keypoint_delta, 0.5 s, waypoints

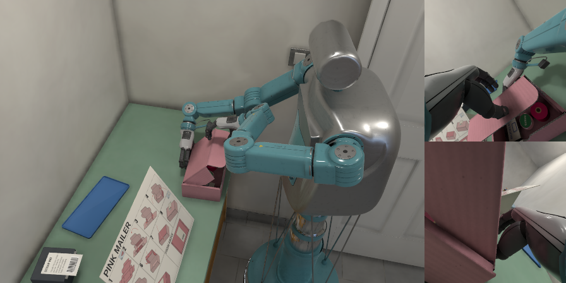R -93 1222 1174, -6 94 -33, -18 -34 -92, 45, tips 15 17 124, 21 77 125, 4 77 125. L 38 1058 1150, -31 95 5, 94 31 -15, 50, tips 15 -14 125, 21 -80 125, 4 -80 125. Base. Camera 2085, 1 68 73, 100 -1 0

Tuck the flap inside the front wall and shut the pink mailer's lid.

R500500500499498495501501503t500500500i499500500m500500500 L498550500500501500492496502t500501500i500500500m500499500 B500500500
